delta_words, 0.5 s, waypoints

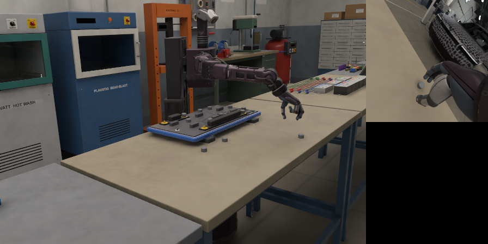R 455 382 1441, 0 100 1, 96 1 -27, 40, tips 13 13 104, 20 65 105, 5 65 105, -8 34 55, -18 33 50. Base. Camera 468, -1 26 97, 100 3 0

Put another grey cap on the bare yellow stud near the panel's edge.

R right 39 down 15 near 30 cw 5t500501500m500500500r500500500l501500499 B500500500
